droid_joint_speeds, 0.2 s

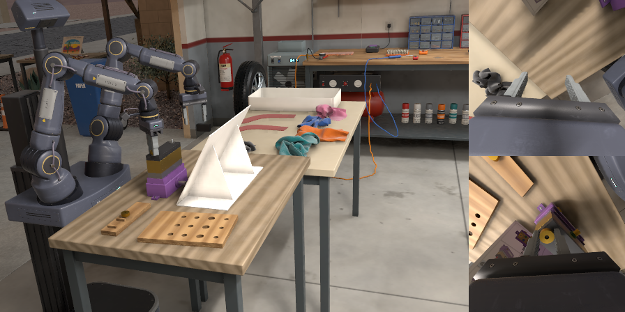R joints -71 39 -57 92 13 72 143, 416 -28 177, 0 0 -100, -78 63 0, 27. L joints -5 7 -22 95 -17 73 -57, 398 376 181, 0 0 -100, -71 -71 0, 74. Torso joints 509. Base. Camera 1300 -1497 723, -34 88 -33, 94 34 -6

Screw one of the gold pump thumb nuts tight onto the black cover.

[-0.05, 0.06, -0.11, -0.01, 0.09, 0.02, 0.37, 0.83, 0.00, 0.00, 0.00, 0.00, 0.00, 0.00, 0.00, 0.33, 0.000, 0.000, 0.000, 0.00]
